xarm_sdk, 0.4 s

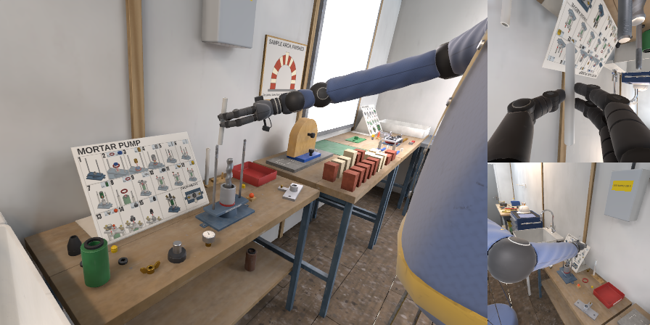R 834 -322 345, 67 67 -32, -70 71 1, 11, tips 0 -16 176, 15 18 179, -15 17 178. Base. Camera 149 402 528, 59 -74 -33, -76 -65 9
arm.set_servo_cartesian([833.6, -322.2, 345.3, 178.6, 71.6, -136.7])
arm.set_gripper_position(61)
arm.move_thumb(0.0, -15.8, 176.3)
arm.move_index(15.2, 17.8, 178.8)
arm.move_middle(-15.2, 17.3, 178.1)
base.move(0.0, 0.0, 0.0)

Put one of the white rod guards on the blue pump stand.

arm.set_servo_cartesian([771.0, -245.5, 402.5, 178.1, 71.7, -136.7])
arm.set_gripper_position(0)
arm.move_thumb(0.0, -6.2, 172.4)
arm.move_index(15.2, 8.2, 175.3)
arm.move_middle(-15.2, 9.4, 175.3)
